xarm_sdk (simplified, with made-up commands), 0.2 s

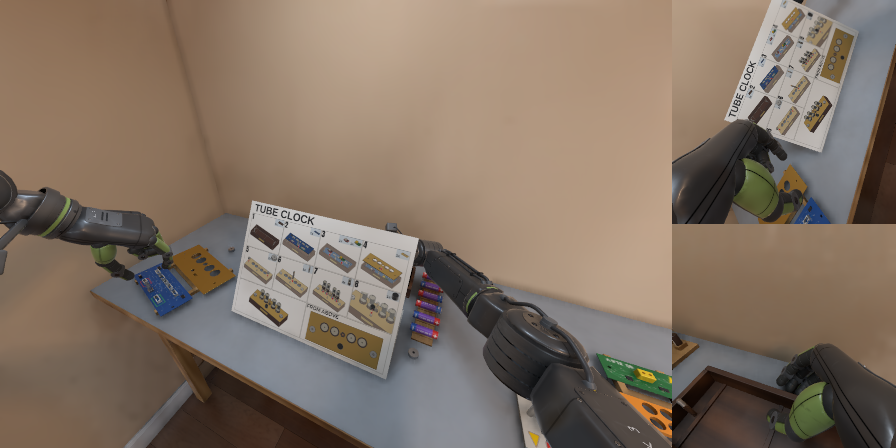R 741 24 828, 9 63 -77, 99 -13 1, 30, tips 15 24 124, 21 69 125, 4 70 125, -12 69 122, -27 72 109. L 364 428 1042, 18 19 -97, -69 72 1, 25, tips 15 -19 124, 15 -75 125, 6 -43 74, -10 -40 66, -21 -39 59. Base. Camera 110 22 1340, 84 18 -52, 21 -98 0
right.set_servo_cartesian([741.2, 23.8, 827.9, 179.6, -39.3, 82.7])
right.set_gripper_position(265)
right.move_thumb(15.3, 24.3, 124.4)
right.move_index(20.8, 69.0, 125.3)
right.move_middle(4.0, 69.5, 125.1)
right.move_ring(-12.5, 69.2, 121.7)
right.move_little(-27.3, 72.1, 109.2)
left.set_servo_cartesian([364.3, 428.2, 1041.9, 179.2, 15.2, -136.3])
left.set_gripper_position(224)
left.move_thumb(15.0, -18.8, 124.4)
left.move_index(15.1, -74.8, 125.2)
left.move_middle(6.1, -43.4, 74.2)
left.move_ring(-9.9, -40.1, 66.2)
left.move_little(-21.0, -38.9, 59.4)
base.move(0.0, 0.0, 0.0)

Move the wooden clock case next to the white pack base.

right.set_servo_cartesian([741.2, 23.4, 826.7, 179.8, -39.2, 82.5])
right.set_gripper_position(177)
right.move_thumb(15.3, 29.3, 124.4)
right.move_index(20.8, 64.1, 125.3)
right.move_middle(4.0, 64.6, 125.1)
right.move_ring(-12.5, 64.2, 121.7)
right.move_little(-27.3, 67.1, 109.2)
left.set_servo_cartesian([364.7, 428.4, 1041.7, 179.2, 15.1, -136.3])
left.move_thumb(14.9, -18.4, 124.2)
left.move_index(14.9, -75.0, 125.2)
left.move_middle(6.1, -43.4, 74.9)
left.move_ring(-9.3, -40.2, 66.4)
left.move_little(-20.7, -38.8, 59.5)
base.move(-0.1, -0.1, 0.0)
